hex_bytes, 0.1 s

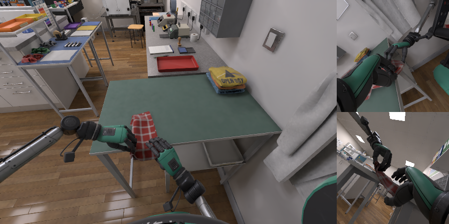R -66 534 278, -62 41 67, -29 -91 30, 65, tips 15 8 124, 21 88 125, 4 88 125, -13 86 121, -28 87 109. L -154 500 269, 31 95 3, -95 31 -10, 0, tips 18 -45 122, 23 -58 126, 4 -54 124, -13 -51 122, -28 -53 109. Base. Head -8 45. Camera 1423, 0 73 69, 100 0 0

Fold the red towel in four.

80480E7EA8008008006578018368008007D18008007D48008007BD8008017B6801800800800800800800FFF800800800800800800800800800800800800800800800800800800800800
